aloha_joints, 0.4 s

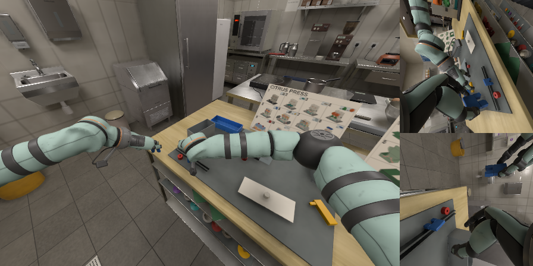R joints 93 28 -84 93 56 -73 50, 569 59 123, 54 -31 -78, 49 87 0, 29, tips 12 11 105, 13 68 106, 5 37 62. L joints 54 77 -39 121 96 -51 -34, 510 193 192, 64 0 -77, 0 100 0, 17, tips 14 -19 104, 12 -59 105, 5 -38 52. Torso joints 233. Base. Camera 157 6 549, 78 3 -63, 3 -100 0
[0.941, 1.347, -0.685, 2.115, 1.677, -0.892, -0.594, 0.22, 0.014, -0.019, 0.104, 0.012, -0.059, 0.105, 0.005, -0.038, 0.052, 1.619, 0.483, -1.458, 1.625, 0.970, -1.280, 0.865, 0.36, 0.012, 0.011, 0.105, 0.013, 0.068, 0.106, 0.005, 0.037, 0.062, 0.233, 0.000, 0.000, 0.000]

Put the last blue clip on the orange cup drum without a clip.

[0.942, 1.348, -0.684, 2.116, 1.679, -0.892, -0.594, 0.03, 0.016, -0.038, 0.099, 0.015, -0.041, 0.100, 0.005, -0.038, 0.052, 1.549, 0.396, -1.496, 1.525, 0.843, -1.239, 0.877, 0.35, 0.012, 0.010, 0.105, 0.013, 0.068, 0.106, 0.005, 0.037, 0.062, 0.232, 0.000, 0.000, 0.000]
